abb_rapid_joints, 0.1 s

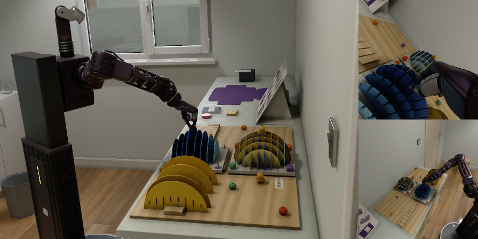R joints 56 125 -82 125 48 -42 73, 255 -538 161, 1 -9 -100, 71 -70 7, 0, tips 20 34 104, 16 45 105, 5 33 54, -8 32 49, -18 32 46. Torso joints 691. Base. Camera -858 -1655 683, 65 70 -30, 72 -70 -6
MoveAbsJ [56.3,125.1,-82.4,124.7,47.7,-42.5,73.0], vmax, fine, tool0;
g_MoveTo 0.0;
Set_thumb [19.7,34.4,104.1];
Set_index [16.0,44.5,104.8];
Set_middle [4.6,33.4,53.6];
Set_ring [-8.1,31.8,49.3];
Set_little [-18.0,31.9,46.1];
Set_torso [691.1];
Set_base [0.0,0.0,0.0];

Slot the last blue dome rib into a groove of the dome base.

MoveAbsJ [55.8,124.9,-83.1,123.6,48.3,-40.1,71.3], vmax, fine, tool0;
Set_thumb [18.5,42.4,100.9];
Set_index [16.4,33.6,100.1];
Set_middle [4.7,33.4,53.5];
Set_ring [-8.1,32.1,49.1];
Set_little [-17.8,32.0,46.1];
